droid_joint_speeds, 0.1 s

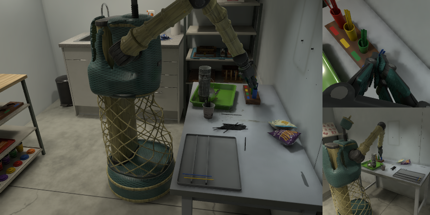R joints 128 -2 35 101 -83 -11 52, 771 175 134, 37 37 -85, 72 -70 0, 3. Torso joints 592. Base. Camera 874 -1502 778, -37 82 -45, 92 39 -4

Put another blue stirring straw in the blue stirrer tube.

[0.02, -0.02, -0.01, 0.01, -0.02, 0.02, 0.04, 0.93, 0.000, 0.000, 0.000, 0.00]
